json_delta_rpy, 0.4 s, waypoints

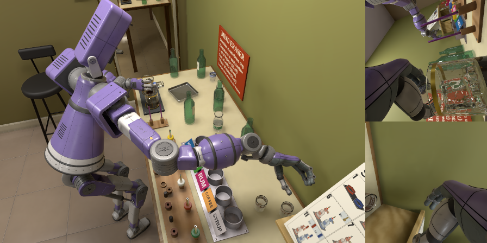R 322 -853 201, -29 -81 -50, 94 -34 1, 64, tips 15 7 124, 21 87 125, 4 86 125, -13 87 121. L 428 39 143, 88 -46 -14, 37 83 -43, 33, tips 15 -21 124, 24 -70 125, 6 -69 125, -10 -43 56. Base. Camera -255 -922 956, 49 54 -69, 71 -70 -4

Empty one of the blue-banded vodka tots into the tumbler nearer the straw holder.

{"right": {"position": {"x": -0.1, "y": 0.0, "z": 0.1}, "thumb": {"thumb_x": 0.5, "thumb_y": 0.1, "thumb_z": 0.0}, "index": {"index_x": 0.0, "index_y": 0.3, "index_z": -0.2}, "ring": {"ring_x": 0.0, "ring_y": 0.2, "ring_z": 0.0}}, "left": {"position": {"x": -3.7, "y": 0.8, "z": 4.3}, "rotation": {"roll": -3.2, "pitch": -7.3, "yaw": 0.2}, "grip": 0.20, "thumb": {"thumb_x": 1.9, "thumb_y": -32.0, "thumb_z": -10.0}, "index": {"index_x": -2.5, "index_y": 17.4, "index_z": -4.9}, "middle": {"middle_x": -0.5, "middle_y": 15.5, "middle_z": -5.9}, "ring": {"ring_x": 0.0, "ring_y": 0.0, "ring_z": -0.1}}}
